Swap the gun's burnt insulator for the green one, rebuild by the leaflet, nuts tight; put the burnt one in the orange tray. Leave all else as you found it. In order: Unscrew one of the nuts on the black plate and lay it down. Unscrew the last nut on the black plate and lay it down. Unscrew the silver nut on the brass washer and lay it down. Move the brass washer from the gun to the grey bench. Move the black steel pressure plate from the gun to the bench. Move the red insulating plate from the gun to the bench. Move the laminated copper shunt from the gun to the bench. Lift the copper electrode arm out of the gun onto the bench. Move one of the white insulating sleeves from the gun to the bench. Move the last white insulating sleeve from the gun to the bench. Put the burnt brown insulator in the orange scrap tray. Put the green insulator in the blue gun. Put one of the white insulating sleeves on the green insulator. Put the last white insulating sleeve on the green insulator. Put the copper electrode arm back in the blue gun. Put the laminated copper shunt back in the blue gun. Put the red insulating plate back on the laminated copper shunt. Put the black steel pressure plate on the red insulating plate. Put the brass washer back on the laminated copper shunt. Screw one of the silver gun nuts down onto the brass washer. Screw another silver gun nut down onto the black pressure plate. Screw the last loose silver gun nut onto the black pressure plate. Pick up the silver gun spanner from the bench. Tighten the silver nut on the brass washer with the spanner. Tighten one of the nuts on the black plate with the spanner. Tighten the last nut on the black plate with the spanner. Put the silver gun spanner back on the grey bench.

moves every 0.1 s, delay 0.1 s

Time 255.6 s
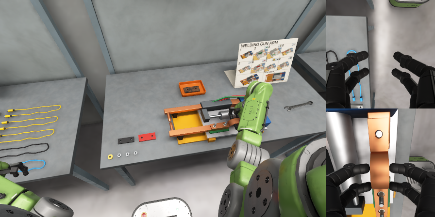C555 R599684357500600500516500401033t519474629i518523629m482523629r482475629e565622287 L359665279500600500516500401045t519531646i518469646m482469647r482531646e425624247 E491554

Ri500507501m500507501r500495501
hold
Rt499500500
hold
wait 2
R500487499
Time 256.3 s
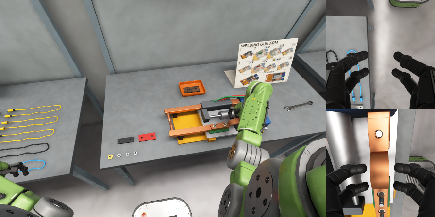C555 R599684357500600500516500401043t518470630i518530630m482530630r482470630e565622287 L359665279500600500516500401045t519531646i518469646m482469647r482531646e425624247 E491554

R497476499t500498500i500502500m500502500r500498500
R483472498
R464478495r500498500
R446488494
R435497494
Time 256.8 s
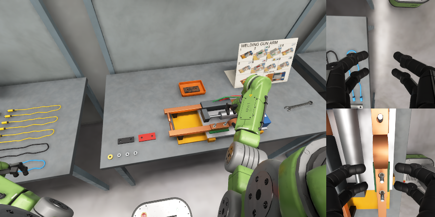C555 R590673356500600501516501401047t518469630i518531630m482531630r482469630e562620285 L359665279500600500516500401045t519531646i518469646m482469647r482531646e425624247 E491554

R430503494
R430504494
R430506493
R430507493
R430508493
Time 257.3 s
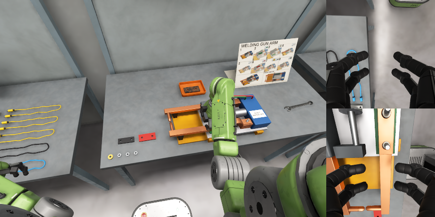C555 R551675353501600500516500401047t518469630i518531630m482532630r482468630e548625276 L359665279500600500516500401045t519531646i518469646m482469647r482531646e426624247 E491554

R431509493
R431511493500499501500
R430511494
R430512493
R431513493
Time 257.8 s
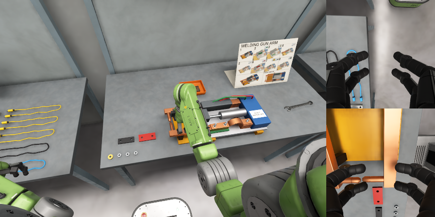C555 R516681350501600500517500401047t518468630i518531630m482532630r482468630e539628277 L359665279500600500516500401045t519531646i518469646m482469647r482531646e426624247 E491554

R434519493
R437526494
R443535494
R450539495
R462535496
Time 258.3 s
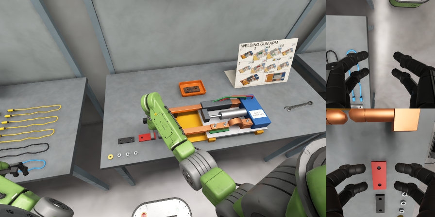C555 R485695347502600499517499401047t518468630i518531630m482532630r482468630e527630283 L359665279500600500516500401045t519531646i518469646m482469647r482531646e426624247 E491554

R473526497
R486514498
hold
R501500499
hold
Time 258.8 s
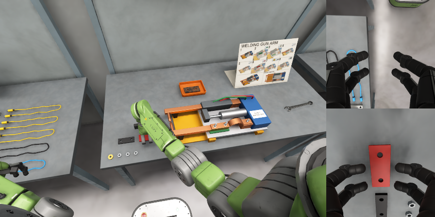C555 R478703347500600500517500401047t518468630i518531630m482532630r482468630e523631285 L359665279500600500516500401045t519531646i518469646m482469647r482531646e426624247 E491554

R501501500
R501507500
R502514499
R502517499
R501516499
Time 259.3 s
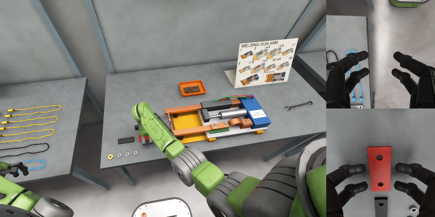C555 R478707347500600500517500401047t518468630i518531630m482532630r482468630e523631285 L359665279500600500516500401045t519531646i518469646m482469647r482531646e426624247 E491554

R501510499
hold
hold
Rt500502500i500498500m500498500r500502500
Rt500507500i500492500m500492500r500508500
Rt500502500i500497500m500497500r500503500
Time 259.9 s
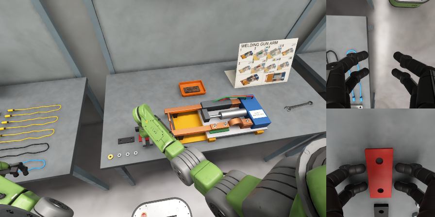C555 R478710347500600500517500401045t518470630i518530630m482531630r482469630e522632285 L359665279500600500516500401045t519531646i518469646m482469647r482531646e426624247 E491554

Rt500505498i500491497m500491497r500509497
Rt500509496i500484493m500485493r500515493
Rt500513494i500480490m500480490r500521490
Ri500481492m500481492r500520491
Ri500482493m500482493r500519492
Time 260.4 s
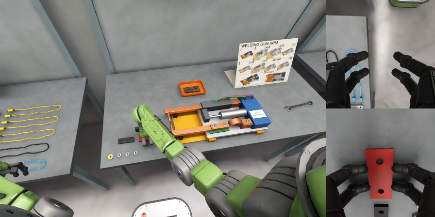C555 R478710347500600500517500401036t518473630i518525629m482526629r482474629e522632285 L359665279500600500516500401045t519531646i518469646m482469647r482531646e426624247 E491554

hold
Ri500482492
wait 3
R502499499
hold
hold
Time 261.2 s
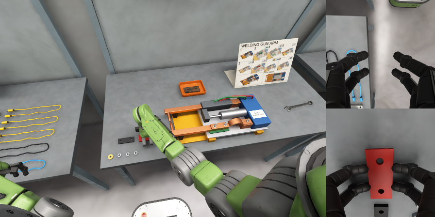C555 R478710346500600500517500401036t518473630i518526629m482526629r482474629e523632285 L359665279500600500516500401045t519531646i518469646m482469647r482531646e426624247 E491554

hold
R501494500
R502488500
R505479500
R510471499
R521461500
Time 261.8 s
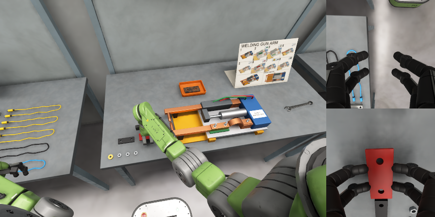C555 R479704347500600500517500401036t518473630i518526629m482526629r482474629e524632284 L359665279500600500516500401045t519531646i518469646m482469647r482531646e426624247 E491554

R534456501
R547456502
R555461503
R563472504
R568481504
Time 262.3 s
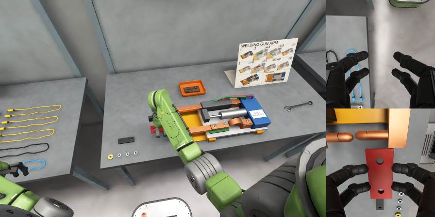C555 R503683348499600501517501401036t518473630i518526629m482526629r482474629e535630278 L359665279500600500516500401045t519531646i518469646m482469647r482531646e426624247 E491554

R570487503
R570488504
R571489504
R570490504
R571491503499501499500
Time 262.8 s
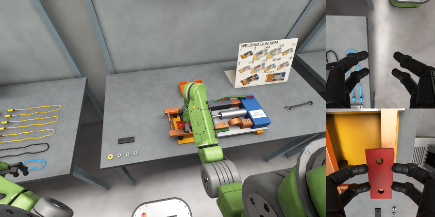C555 R534677350499600501517501401036t518473630i518526629m482526629r482474629e544628275 L359665279500600500516500401045t519531646i518469646m482469647r482531646e426624247 E491554

R571491504
R570492504
R567493503
R558496502
R544501501
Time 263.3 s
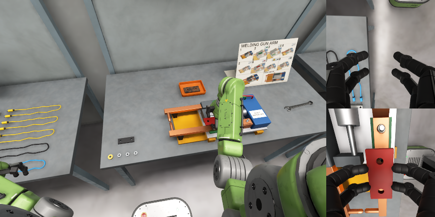C555 R568673352499600500516500401036t518473630i518526629m482526629r482474629e552624278 L359665279500600500516500401045t519531646i518469646m482469647r482531646e425624247 E491554

R526509500
R512513500
R504511499
hold
hold
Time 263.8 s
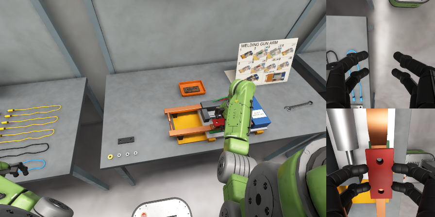C555 R578678353500600499516499401036t518473630i518526629m482526629r482474629e556625280 L359665279500600500516500401045t519531646i518469646m482469647r482531646e425624247 E491554

R500499499
hold
hold
R500502500
R499504500500501500500
R499506500
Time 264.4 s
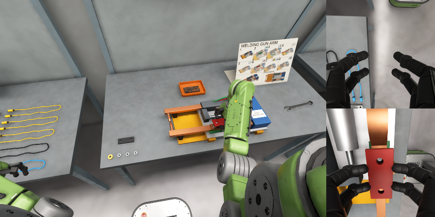C555 R578679353500600500515500401036t518473630i518526629m482526629r482474629e556625280 L359665279500600500516500401045t519531646i518469646m482469647r482531646e425624247 E491554

R500506499
hold
R501500499501500500500
hold
hold
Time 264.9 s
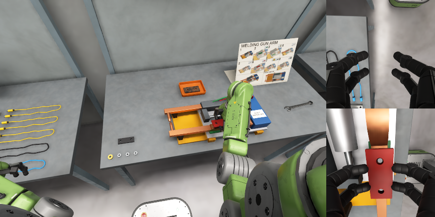C555 R578680353500600500515500401036t518473630i518526629m482526629r482474629e556626279 L359665279500600500516500401045t519531646i518469646m482469647r482531646e425624247 E491554

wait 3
R500500499
hold
hold
R500499499
hold
R500502499
R501507499
R501511499
R501514499
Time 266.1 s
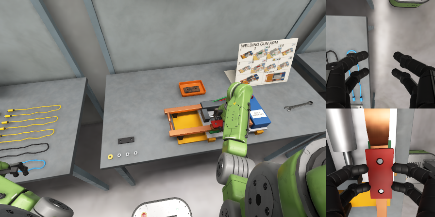C555 R577683353500600500515500401036t518473630i518526629m482526629r482474629e556627279 L359665279500600500516500401045t519531646i518469646m482469647r482531646e426624247 E491554

R501511500t500506497i500490497m500490497r500510497
Rt501500500i500499500m500499500r500501500
R500501499t500499500i500501500m500501500r500499500
R500500499t500498500i500501500m500501500r500499500
Rt500498500i500501500m500501500r500499500
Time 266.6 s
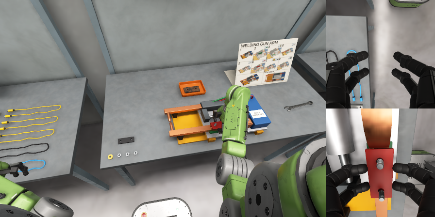C555 R577686353500600500515500401040t518472630i518527630m482528630r482472630e556628279 L359665279500600500516500401045t519531646i518469646m482469647r482531646e426624247 E491554

Rt500497501i500502500m500502500r500498500
Rt500497500i500503499m500503499r500497499
hold
Ri500502500m500502500r500498500
Rm500501501r500499501
Ri500501501
Rt500500501i500501501
hold
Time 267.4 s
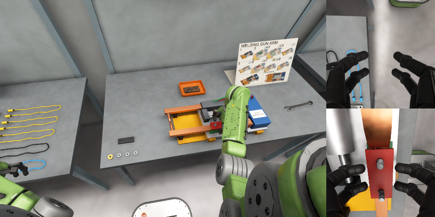C555 R577686353500600500515500401048t518468631i518532630m482532630r482468630e556628279 L359665279500600500516500401045t519531646i518469646m482469647r482531646e426624247 E491554

hold
R501488499
R499476499t501502500i500497501m500498501r500502501
R492467498i500497500m500498500r500502500
R480468497t500506498i500491497m500491497r500509497
R462481495t500503500i500498500m500498500r500502500
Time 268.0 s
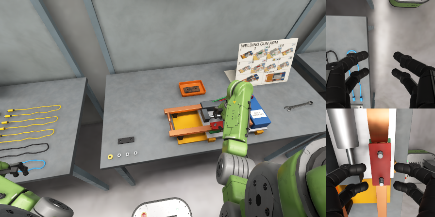C555 R575677353500600501515501401044t519470631i518529631m482530630r482470630e555626279 L359665279500600500516500401045t519531646i518469646m482469647r482531646e425624247 E491554

R444497494t500505499i500494499m500494499r500506499
R435506493t500499501i500502502m500502502r500498502
R434508494i500502501m500502501r500498501
R434509493
R434510493
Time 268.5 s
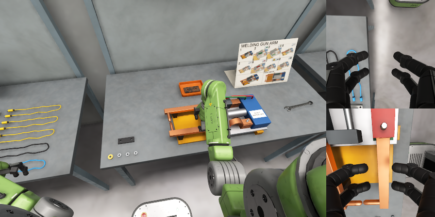C555 R543676350501600500515500401039t518472631i518527631m482527630r482473630e546628274 L359665279500600500516500401045t519531646i518469646m482469647r482531646e426624248 E491554

R434511493
R434511493
R434510493
R434510494
R434513494
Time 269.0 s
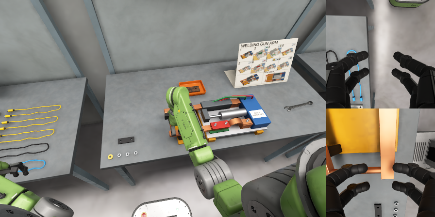C555 R512681347501600500515500401040t518472631i518528631m482528630r482472630e539630275 L359665279500600500516500401045t519531646i518469646m482469647r482531646e426624247 E491554

R435515493
R436518493
R437521494
R438523494
R437523494
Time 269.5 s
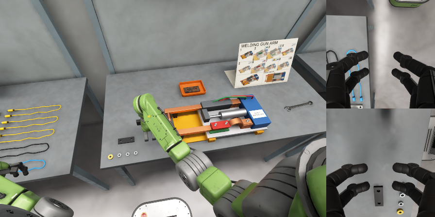C555 R479691344501600500515499401040t518472631i518528631m482528630r482472631e526631282 L359665279500600500516500401045t519531646i518469646m482469647r482531646e426624247 E491554

R439522494
R442521494
R452517495
R464512496501499502500
R482506498
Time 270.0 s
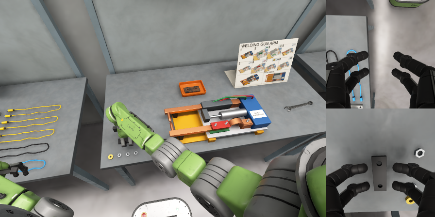C555 R450702341501600500516500401040t518472631i518528631m482528630r482472631e505622290 L359666279500600500516500401045t519531646i518469646m482469647r482531646e427624247 E491554

R495501499
R501499499
hold
R501501499
R501507500
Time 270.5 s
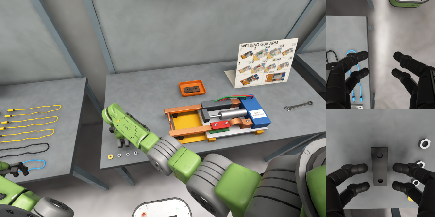C555 R448703341500600500516500401040t518472631i518528631m482528630r482472631e503622291 L359665279500600500516500401045t519531646i518469646m482469647r482531646e426624247 E491554

R501514500
R501517500
R502516499
R502509499
hold
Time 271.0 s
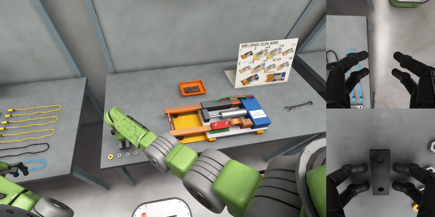C555 R448710342500600500516500401040t518472631i518527631m482528630r482472630e502620293 L359665279500600500516500401045t519531646i518469646m482469647r482531646e426624247 E491554

hold
Rt500504500i500497500m500497500r500503500
Rt500506500i500492500m500492500r500508500
Ri500490500m500489500r500510500
Rt500503500i500495500m500495500r500505500
Rt500499499i500497499m500497499r500503499
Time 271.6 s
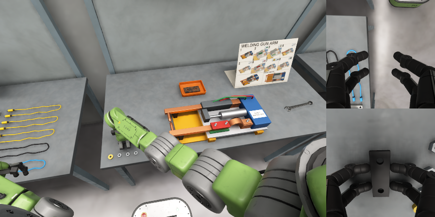C555 R448710342500600500516500401029t518477631i518522631m482522631r482477631e502620293 L359665279500600500516500401045t519531646i518469646m482469647r482531646e426624247 E491554

Rt500505496i500490494m500490494r500511494
Rt500510494i500482490m500482490r500519490
Rt500512494i500481489m500480489r500521488
Rt500511495i500482491m500481491r500520490
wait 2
R501498499
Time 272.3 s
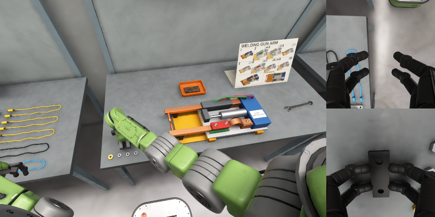C555 R448710342500600500516500401027t518477629i518520630m482520630r482478630e502620293 L359665279500600500516500401045t519531646i518469646m482469647r482531646e426624247 E491554

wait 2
R502493499
R503487499
R507480499
R514475500
R531473502
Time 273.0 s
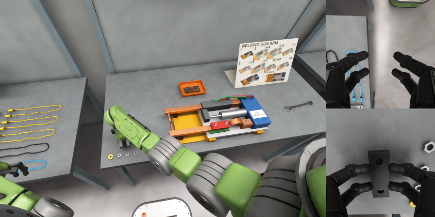C555 R451703342500600501516501401027t518478630i518520630m482520630r482478630e506624290 L359665279500600500516500401045t519531646i518469646m482469647r482531646e427624247 E491554

R548474504
R560474504
R563473505
R564474505499500499500
R565475505
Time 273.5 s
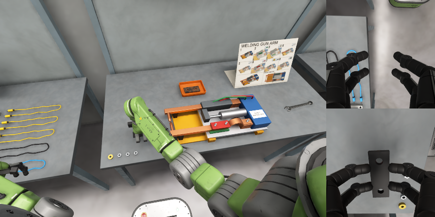C555 R478690344499600501516501401027t518478630i518520630m482520630r482478630e525631282 L359665279500600500516500401045t519531646i518469646m482469647r482531646e426624247 E491554

R566478505
R566481506
R568484506
R569487506
R569489505
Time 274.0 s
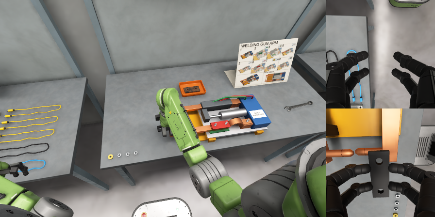C555 R511681347499600501516501401027t518478630i518520630m482520630r482478630e539631275 L359665279500600500516500401045t519531646i518469646m482469647r482531646e426624247 E491554

R570490505
R570490505
R569490506
R569490506
R569491505
